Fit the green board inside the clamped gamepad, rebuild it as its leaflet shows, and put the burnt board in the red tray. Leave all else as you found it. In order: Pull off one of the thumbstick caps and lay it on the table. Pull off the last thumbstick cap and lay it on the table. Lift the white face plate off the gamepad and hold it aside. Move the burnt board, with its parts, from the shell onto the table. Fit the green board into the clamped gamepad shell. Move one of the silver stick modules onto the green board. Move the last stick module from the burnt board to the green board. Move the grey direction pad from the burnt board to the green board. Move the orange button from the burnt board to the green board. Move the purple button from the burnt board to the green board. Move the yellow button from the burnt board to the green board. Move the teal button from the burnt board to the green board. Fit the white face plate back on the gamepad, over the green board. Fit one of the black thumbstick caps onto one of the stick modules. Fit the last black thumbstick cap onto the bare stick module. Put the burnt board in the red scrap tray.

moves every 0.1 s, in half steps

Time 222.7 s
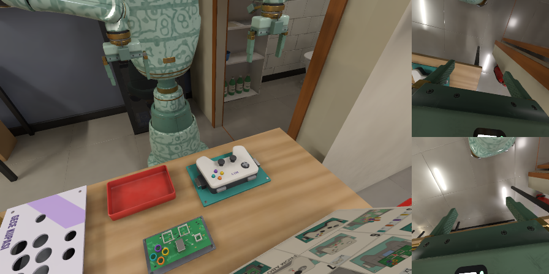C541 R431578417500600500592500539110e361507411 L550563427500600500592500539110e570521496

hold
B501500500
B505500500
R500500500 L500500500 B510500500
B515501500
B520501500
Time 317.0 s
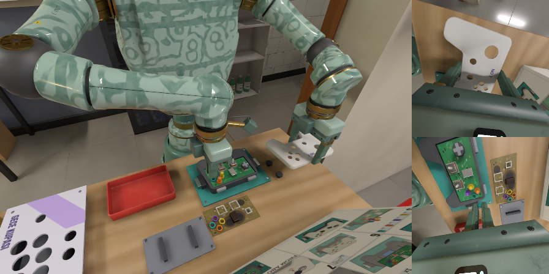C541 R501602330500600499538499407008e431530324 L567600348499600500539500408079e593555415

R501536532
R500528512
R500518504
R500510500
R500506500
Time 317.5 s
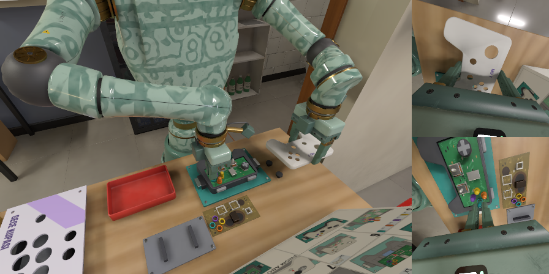C541 R501609334500600500538500407008e432534325 L567600348500600500539500408079e593555415

hold
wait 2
R500502500
R500504500
R500508502
R500508502
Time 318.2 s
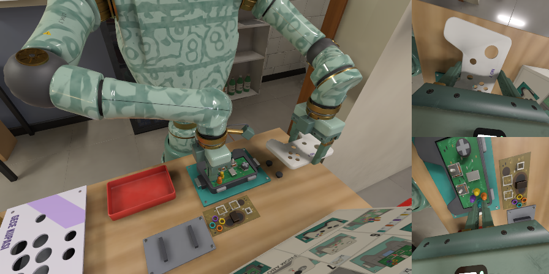C541 R501610333500600500538500407008e432535326 L567600348500600500539500408079e593555415

R500508500
R500500500
hold
hold
hold
hold
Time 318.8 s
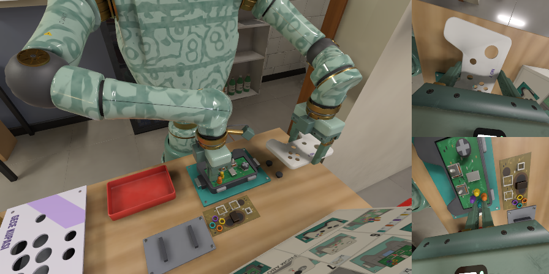C541 R502610334500600500538500407008e432535326 L567600348499600500539500408079e593555415

hold
R498500500
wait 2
R500500500
R502500502
hold
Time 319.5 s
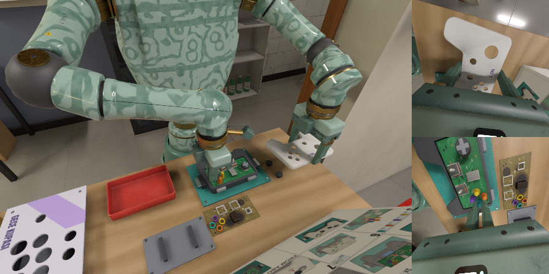C541 R502610334500600500538500407008e433535326 L567600348500600500539500408079e593555415

R500500502
R498500502
hold
R498500500
hold
R498500498
hold
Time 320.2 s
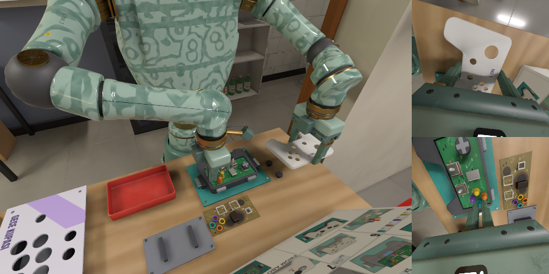C541 R501611333500600500538500407008e432535326 L567600348500600500539500408079e593555415

R500500500
R502502502
R500506502
R500506502
hold
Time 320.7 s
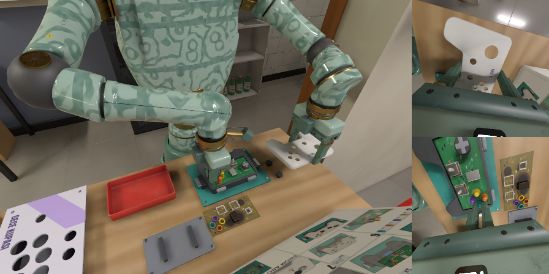C541 R501612334500600500538500407008e432536326 L567600348500600500539500408079e593555415

R500500500
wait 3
R500500500500500500510
R500500500500500500507
hold
hold
R498498502
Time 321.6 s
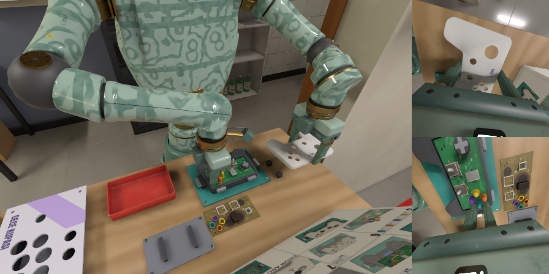C541 R501612333500600500538500407015e433536326 L567600348499600500539500408079e593555415

R498486502
R498472500
R492452492500492500500
R480438485500482500509
R467446473500474500500
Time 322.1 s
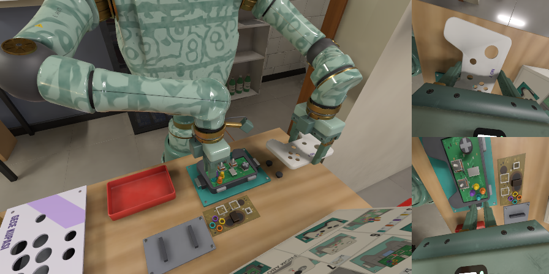C541 R500605332500600500541500409015e430530324 L567600348499600500539500408079e593555415

R459470467500466500500
R455488461500462500500
R453494459500462500500
R453494461500462502500
R453494461498462502500
